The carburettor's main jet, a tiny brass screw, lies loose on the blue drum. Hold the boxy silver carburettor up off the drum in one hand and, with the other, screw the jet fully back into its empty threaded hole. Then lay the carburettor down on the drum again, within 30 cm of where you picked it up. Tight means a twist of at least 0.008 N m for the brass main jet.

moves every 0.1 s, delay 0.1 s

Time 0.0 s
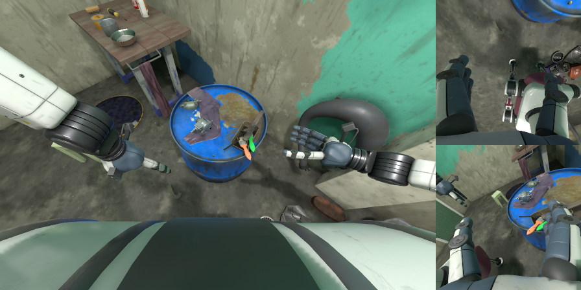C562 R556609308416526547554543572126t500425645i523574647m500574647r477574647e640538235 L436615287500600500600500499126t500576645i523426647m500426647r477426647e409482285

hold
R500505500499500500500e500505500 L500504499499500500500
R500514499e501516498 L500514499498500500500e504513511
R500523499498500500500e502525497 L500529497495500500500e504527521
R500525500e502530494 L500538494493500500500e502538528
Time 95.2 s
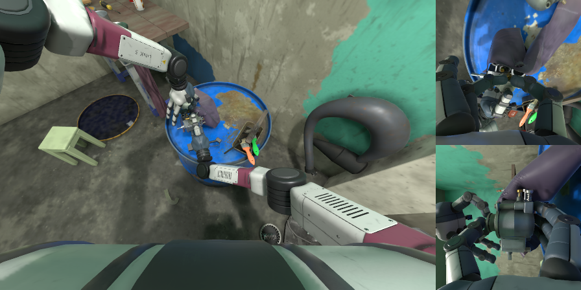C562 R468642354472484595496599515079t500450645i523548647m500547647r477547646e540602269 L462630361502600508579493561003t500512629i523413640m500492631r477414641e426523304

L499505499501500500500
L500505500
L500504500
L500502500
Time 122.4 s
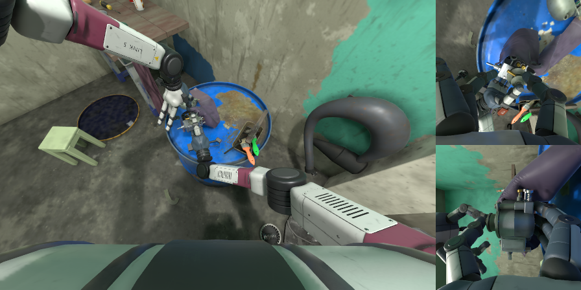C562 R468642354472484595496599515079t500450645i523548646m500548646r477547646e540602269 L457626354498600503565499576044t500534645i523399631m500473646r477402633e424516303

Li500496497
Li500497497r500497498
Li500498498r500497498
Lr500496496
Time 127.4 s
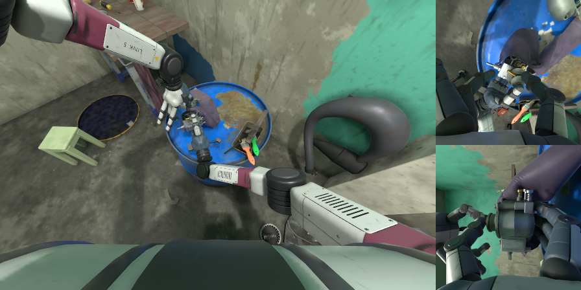C562 R468642354472484595496599515079t500450645i523548646m500548646r477547646e540602269 L457626354498600503565499576045t500532645i523397629m500469646r477400632e424516303

L502509498500489499500
L502509499500490499500
L501507500500495500500
L500506500500498500500
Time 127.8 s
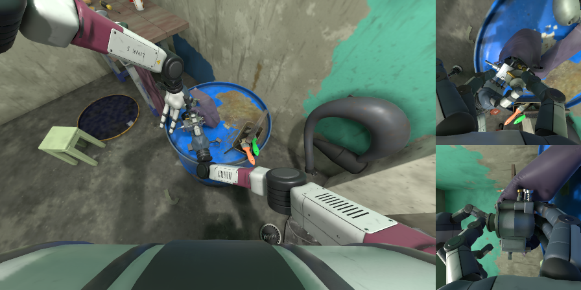C562 R468642354472484595496599515079t500450645i523548646m500548646r477547646e540602269 L458629354499600503555498583045t500532645i523397629m500469646r477400632e425518303

L500506500
hold
hold
Rm500481499
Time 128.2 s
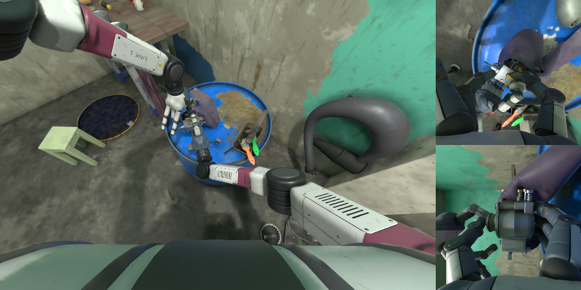C562 R468642354472484595496599515079t500451645i523548646m500548646r477547646e540602269 L458631354499600503554498584045t500532645i523397629m500469646r477400632e425519303

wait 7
L500501500
L500502500
L500502499
L499502500500505500500
L497501502500513501500
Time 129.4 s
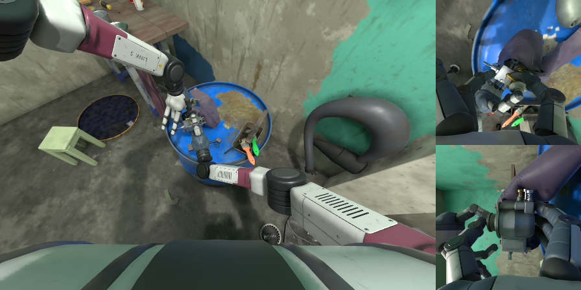C562 R468642354472485595496599515079t500451645i523549646m500548646r477548646e540602269 L458631354499600503555498583045t500532645i523397629m500469646r477400632e425519304

L496501503500518501500
L496501503499520501500
L496501503499520501500
L496501504499520501500
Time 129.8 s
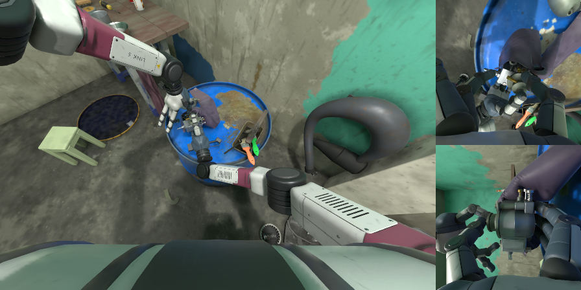C562 R468642354472485595496599515079t500451645i523549646m500548646r477548646e540602269 L456631355499600503575499567045t500532645i523397629m500469646r477400632e422522304

L497501504500520501500
L497501504500520501500
L497501505499519501500
L498501505499519501500
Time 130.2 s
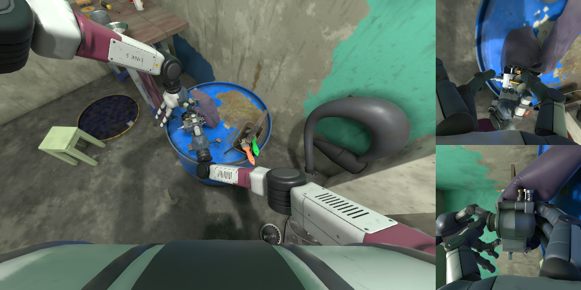C562 R468642354472485595496599515079t500451645i523549646m500548646r477548646e540602269 L455631357499600503591500542045t500532645i523397629m500469646r477400632e420524304

L498501505500520501500
L498501505500520501500
L499501505500520501500
Ri500479498 L499501505499520501500
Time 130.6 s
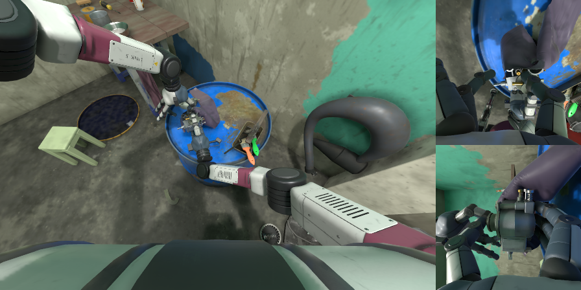C562 R468642354472485595496599515079t500451645i523549646m500548646r477548646e540602269 L455631360499600503599501515045t500532645i523397629m500469646r477400632e419527304

L500501505500520501500t500501501
L500501505500520501500
L500501505500520501500
L501502505500519501500
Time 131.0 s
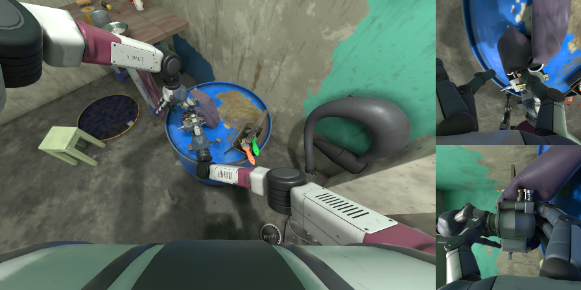C562 R468642354472485595496599515079t500451645i523549646m500548646r477548646e540602269 L454631362499600503599502485045t500532645i523397629m500469646r477400632e419530304

L501501505500519501500
L502501505500520501500
L502501505500520501500
Rt500528496 L503502505500520502500t500501500
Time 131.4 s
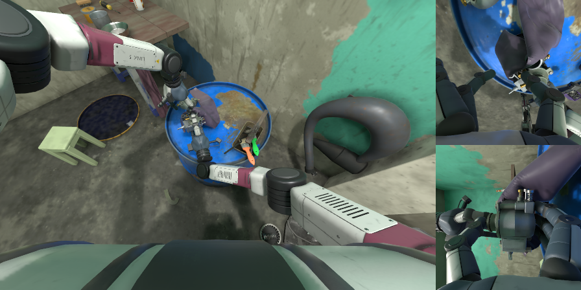C562 R468642354472485595496599515079t500451645i523549646m500549646r477548646e540602269 L455631364499600503591502458045t500532645i523397629m500469646r477400632e420533304

L503501505500520501500
L503501504500520501500
L503501504500520501500
L504501504500520501500
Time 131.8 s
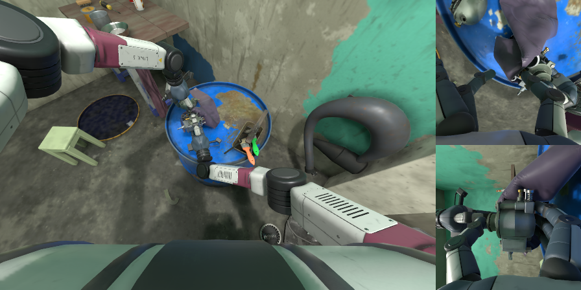C562 R468642354472485595496599515079t500451645i523549646m500548646r477548646e540602269 L456631366499600503575503434045t500532645i523397629m500469646r477400632e421535304

L504502504500519501500
L505501503500519501500t500501500
L505501502500520501500
L505501502501520501500
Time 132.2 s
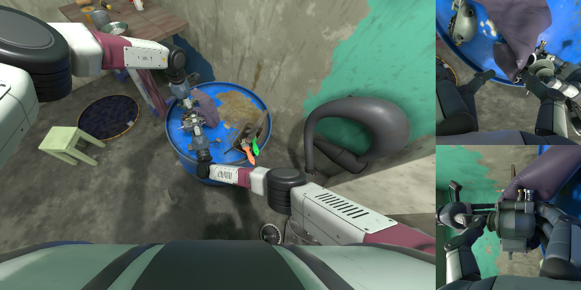C562 R468642354472485595496599515079t500451645i523549646m500548646r477548646e540602269 L458631368499600502553503415045t500532645i523397629m500469646r477400632e423538304

L505501502501520501500
L505501502500520501500
L505502502500520501500
L505502501500520501500
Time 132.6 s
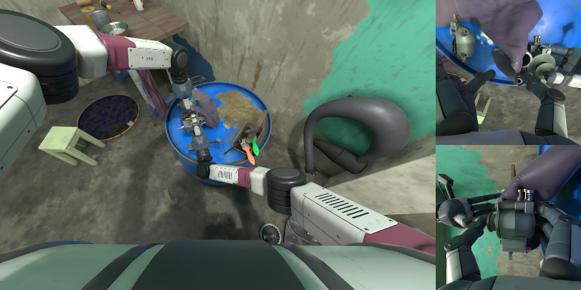C562 R468642354472485595496599515079t500451645i523549646m500549646r477548646e540602269 L460631369498600503526503403045t500532645i523397629m500469646r477400632e425539305

L506501501500520501500
L506501501500519501500
L504501500501514500500
L502501500501507500500t500501501
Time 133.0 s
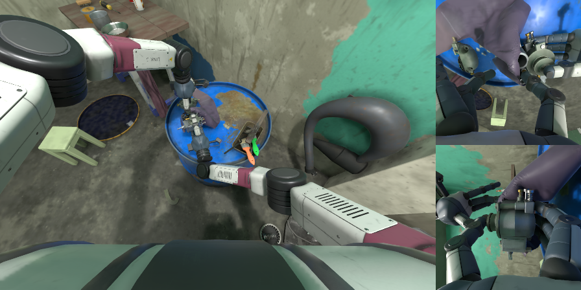C562 R468642354472485595496599515079t500451645i523549646m500549646r477548646e540602269 L463631369498600503498503400045t500532645i523397629m500469646r477400632e427540305

L500501500
hold
hold
hold
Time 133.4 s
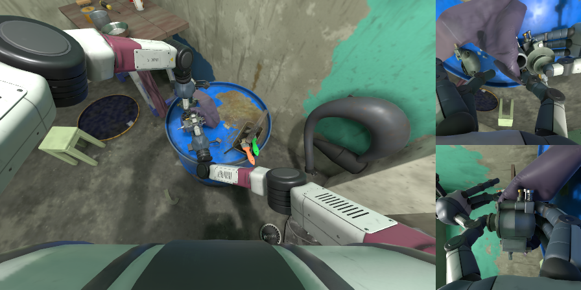C562 R468642354472485595496599515079t500451645i523549646m500549646r477548646e540602269 L463631369498600503495503400045t500533645i523397629m500469646r477400632e427540305

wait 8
Lt500500499
hold
hold
L500498499
L500497499
L499496500t500500501
L498495500500497499500
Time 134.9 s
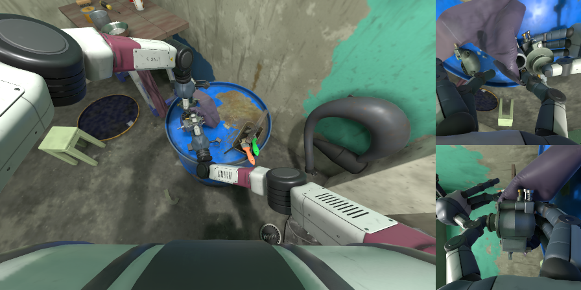C562 R468642354472484595496599515079t500451645i523549646m500548646r477548646e540602269 L463630369498600503495503400045t500532644i523397629m500469646r477400632e426539305

L494494499501480499500
L490494498501462499500
L488497496501453498500
L488499494501451498500
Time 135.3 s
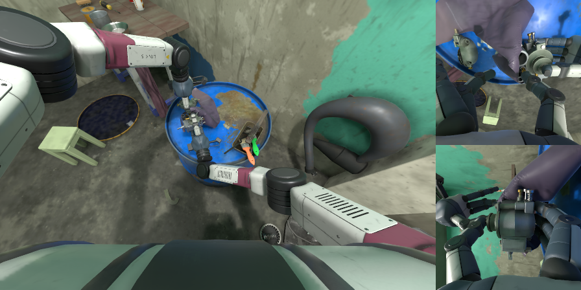C562 R468642354472484595496599515079t500451645i523549646m500548646r477548646e540602269 L460628368498600504532504405045t500532645i523397629m500469646r477400632e422536304

L489499492500451498500
L490500490500452498500e492487498
L493500489501452498500e493485498
L495499487501451499500
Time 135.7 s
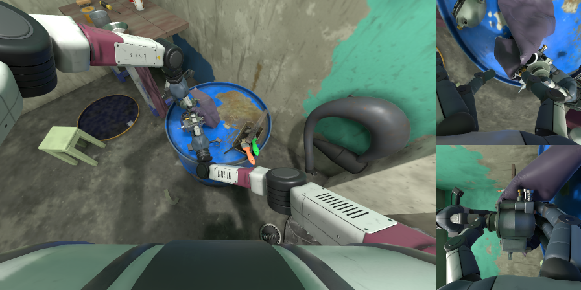C562 R468642354472484595496599515079t500451645i523549646m500548646r477548646e539602269 L456629365499600504587503450045t500532645i523397629m500469646r477400632e418531304

L497500486500451499500
L500500486500451498500
L503500487501452498500
L504500487501452499500e506485500
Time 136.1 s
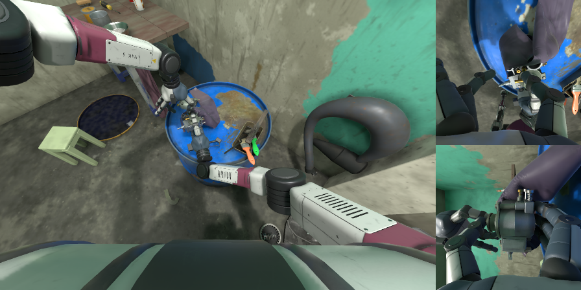C562 R468642354472484595496599515079t500451645i523549646m500548646r477548646e539602269 L455629359499600504598501521045t500532645i523397629m500469646r477400632e417526303

L507500488500451499500e511486501
L508500490500454498500e510488500
L505500494500472499500
L502499498500490500500
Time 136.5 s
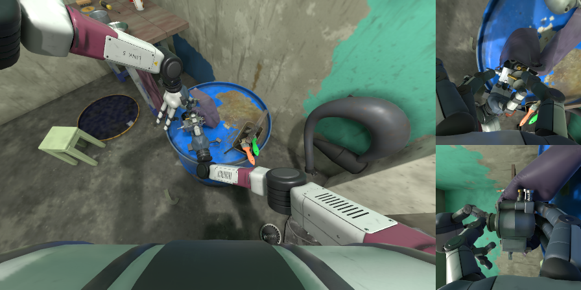C562 R468642354472484595496599515079t500451645i523549646m500548646r477548646e540602269 L457629354498600503564498577045t500532645i523397629m500469646r477400632e420521303

hold
L500500500
hold
hold
hold
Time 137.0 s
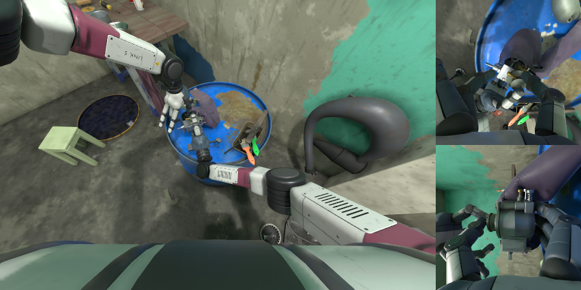C562 R468642354472484595496599515079t500451645i523549646m500548646r477548646e540602269 L458629354498600503561499579045t500532645i523397629m500469646r477400632e421521303

hold
hold
hold
hold
hold
hold
hold
hold
hold
hold
hold
hold
hold
Ri500479499
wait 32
L500502500
L500505501
L500505501
L500504500
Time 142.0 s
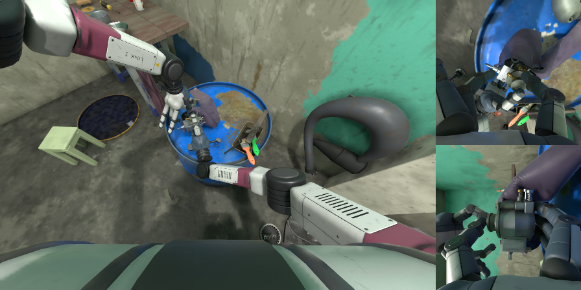C562 R468642354472484595496599515079t500451645i523549646m500548646r477548646e540602269 L457630354498600503561499579045t500532645i523397629m500469646r477400632e421522303

hold
hold
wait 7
L500501500
hold
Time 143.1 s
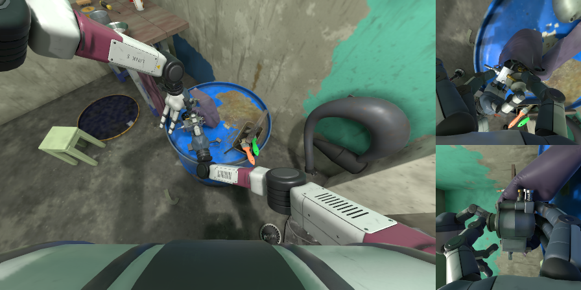C562 R468642354472484595496599515079t500451645i523549646m500548646r477548646e540602269 L457631354498600503561499579045t500532645i523397629m500469646r477400632e421523303

L500502500
L500502500500503500500
L498501501500511500500
L496501503500517500500
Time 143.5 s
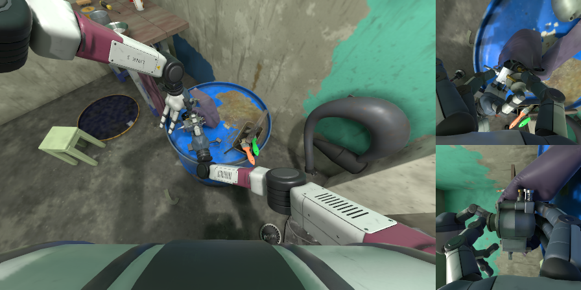C562 R468642354472485595496599515079t500451645i523549646m500548646r477548646e540602269 L457631355499600504567498574045t500532645i523397629m500469646r477400632e420523303

L496501504500519501500
L496501504499520501500
L497501504499520501500
L497501504500520501500
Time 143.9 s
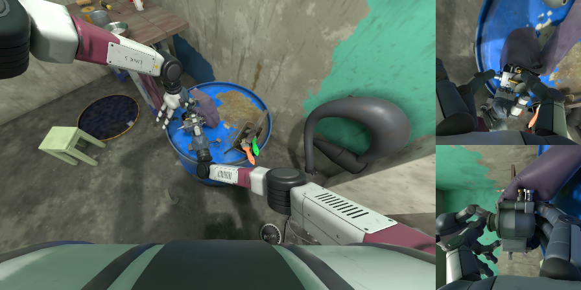C562 R468642354472485595496599515079t500451645i523549646m500548646r477548646e540602269 L456631357499600503585499552045t500532645i523397629m500469646r477400632e418526303

L498501504500520501500
L497501505499519501500t500501500
L498502505499519501500
L498502505500520501500
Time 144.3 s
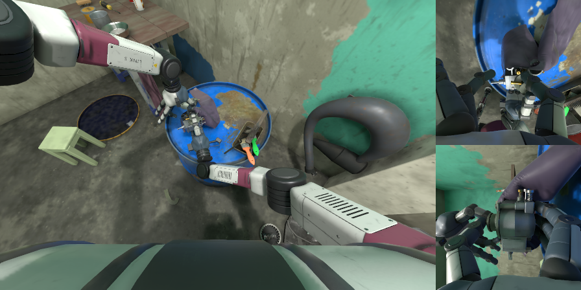C562 R468642354472485595496599515079t500451645i523549646m500549646r477548646e540602269 L455631359499600503597500526044t500532645i523397629m500469646r477400632e417528303

L498501505500520501500
L499501505500520501500
L500501505500520501500
L500501505499519501500t500501500
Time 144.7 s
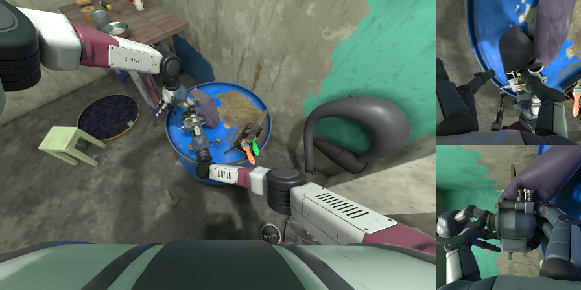C562 R468642354472485595496599515079t500451645i523549646m500548646r477548646e540602269 L455631361499600504600501496044t500532645i523397629m500469646r477400632e417531303

L500502505499519501500
L501502505500520501500
L501501505500520501500
L502501505500520501500
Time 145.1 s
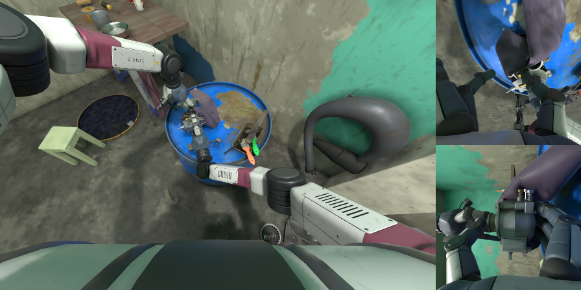C562 R468642354472485595496599515079t500451645i523549646m500548646r477548646e540602269 L455631363499600503595502468045t500532644i523397629m500469646r477400632e418534304

Rr500481499 L503502505500520501500t500501501
L503502504500520502500
L503501504500520501500
L503501504500520501500
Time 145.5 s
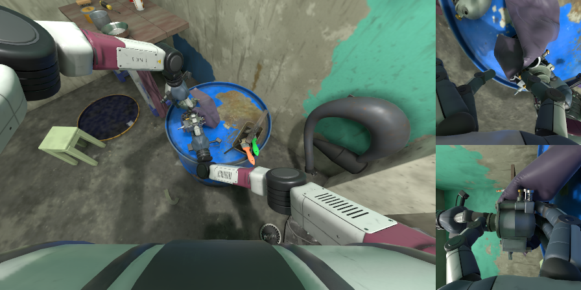C562 R468642354472485595496599515079t500451645i523549646m500549646r477548646e540602269 L456631366499600503581502441045t500532645i523397629m500469646r477400632e419536304

L503502504500519501500
L504502504500519501500t500502500
L504502504500520501500
L505501503500520501500
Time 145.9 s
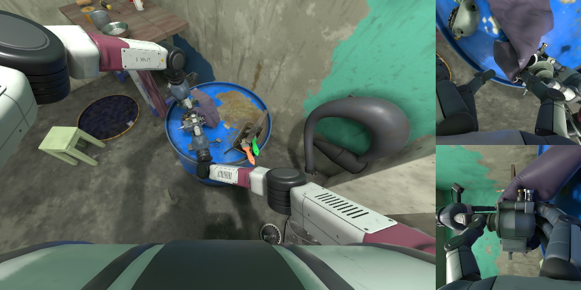C562 R468642354472485595496599515079t500451645i523549646m500549646r477548646e540602269 L458631367499600503561503421045t500533645i523397629m500469646r477400632e422538304

L505501502500520501500
L505502502501520501500t500501501
L505502502501520501500
L505502502500520501500
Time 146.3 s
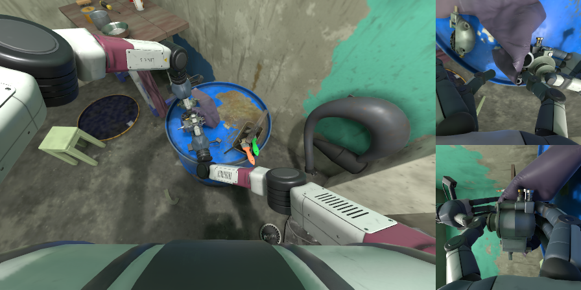C562 R468642354472485595496599515079t500451645i523549646m500549646r477548646e540602269 L460631369499600503535503406046t500533645i523397629m500469646r477400632e424540304

L505502501500520501500
L505502500500519501500
L506502500500519501500t500499500
L506502500500520501500
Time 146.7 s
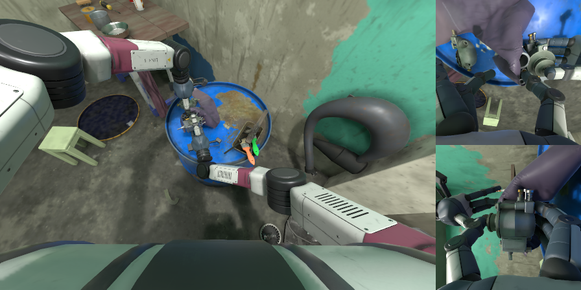C562 R468642354472485595496599515079t500451645i523549646m500549646r477548646e540602269 L462631369499600503507503400046t500533645i523397629m500469646r477400632e426541305

L506502499501520501500
L505501499501520501500
L505501499500520501500
L505502499500517500500
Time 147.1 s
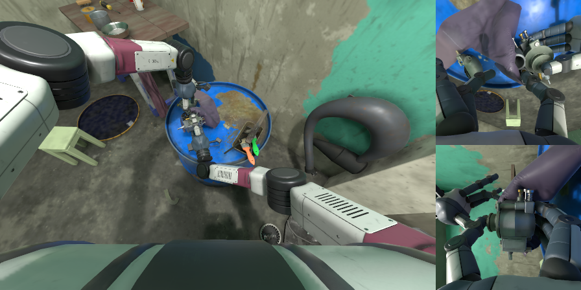C562 R468642354472485595496599515079t500451645i523549646m500549646r477548646e540602269 L465631369498600503477502403045t500532645i523397629m500469646r477400632e427542305

L503502499500509500500
hold
L500502500
hold
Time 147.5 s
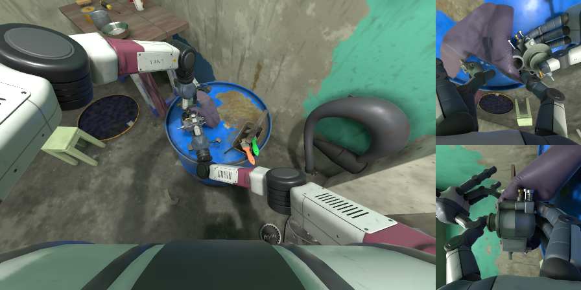C562 R468642354472485595496599515079t500451645i523549646m500549646r477548646e540602269 L465631369498600503469502405045t500532645i523397629m500469646r477400632e428542305

hold
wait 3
L500498500
L499497500502500499500
L499496500
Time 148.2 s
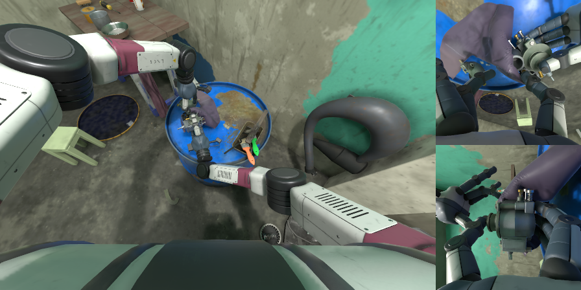C562 R468642354472484595496599515079t500451645i523549646m500548646r477548646e540602269 L465631369498600503469502405045t500532645i523397629m500469646r477400632e427541305

L498496500501496500500t500500499
L495494501500478499500
L489493500500458498500
L485495498501449498500
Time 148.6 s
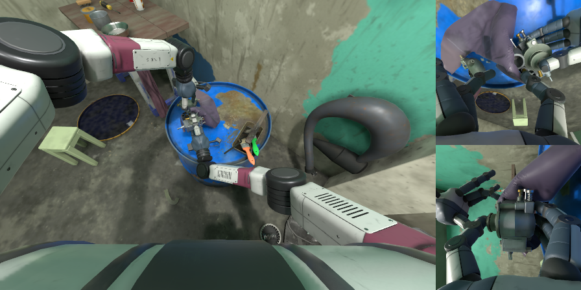C562 R468642354472484595496599515079t500451645i523549646m500548646r477548646e540602269 L463629369499600504491504400045t500532645i523397629m500469646r477400632e424539304

L485498496501447499500
L487499494501446498500
L488499491501446498500t500500501
L490499489501446498500e490487499
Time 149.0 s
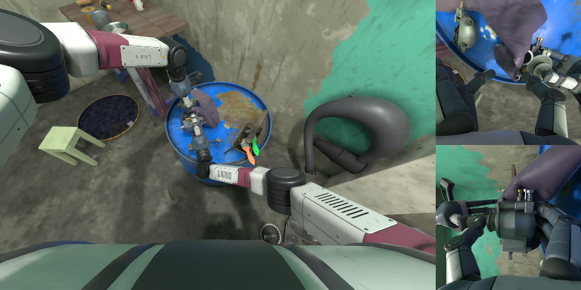C562 R468642354472484595496599515079t500451645i523549646m500548646r477548646e540602269 L457628367498600504565504424045t500532644i523397629m500469646r477400632e418535304

L493500487500446498500e493486498
L496500486500447498500
L498500485501447498500
L501500485501446498500
